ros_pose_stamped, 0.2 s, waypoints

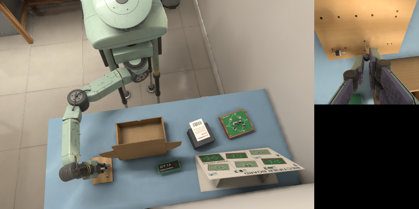R 696 -288 66, -8 42 -90, -98 12 14, 8. Base. Camera 921 -40 1265, -39 8 -92, 25 97 -2
pose: {position: {x: 0.6959, y: -0.2881, z: 0.0659}, orientation: {x: -0.636, y: 0.740, z: 0.190, w: 0.108}}
gripper: {position: 0.0077}
base: {forward: 0.0000, left: 0.0000, turn_left: 0.000}

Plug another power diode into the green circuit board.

pose: {position: {x: 0.6888, y: -0.2962, z: 0.0900}, orientation: {x: -0.639, y: 0.737, z: 0.190, w: 0.114}}
gripper: {position: 0.0000}
base: {forward: 0.0001, left: 0.0000, turn_left: 0.000}
